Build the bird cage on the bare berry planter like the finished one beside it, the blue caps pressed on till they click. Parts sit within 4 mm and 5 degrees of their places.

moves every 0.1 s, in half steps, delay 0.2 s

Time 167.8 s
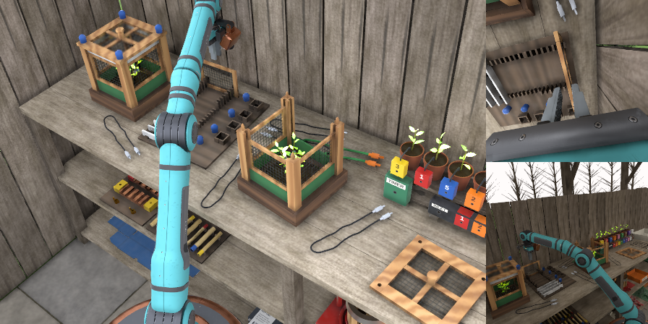C543 R450820735500600499558500581019

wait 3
R502496496
hold
hold
R497510500
R491524504
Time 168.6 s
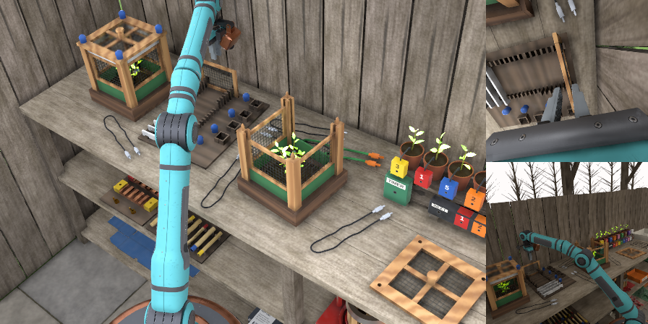C543 R450820735500600500558500581019

R483546510
R478560514
R476566515
R479564512
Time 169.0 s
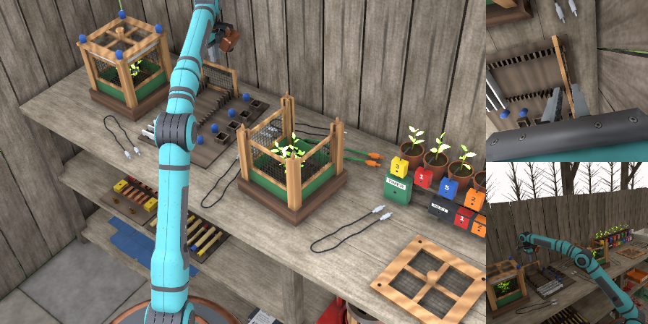C543 R448826736500600500558500581019

R486552508
R491540501
R496524498
hold
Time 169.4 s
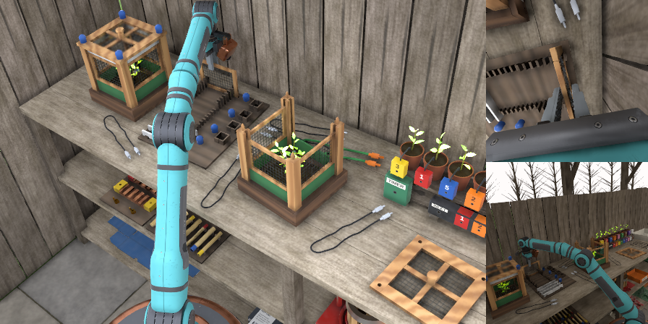C543 R446836738500600499558500581019

hold
hold
hold
R500496497500500500481
